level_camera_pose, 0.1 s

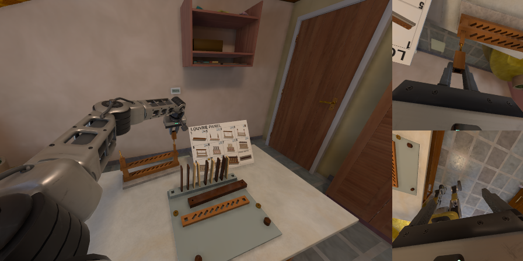R 347 172 -13, 0 100 0, 78 0 -63, 110. L -132 327 687, -22 87 45, -90 0 -44, 24. Base. Head 39 25. Camera 583, 0 42 91, 100 0 0
R587543247500600500578500437110 L467582422478587545410500456024 B500500500 E500500

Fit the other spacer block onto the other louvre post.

L467586422478587545410500456018
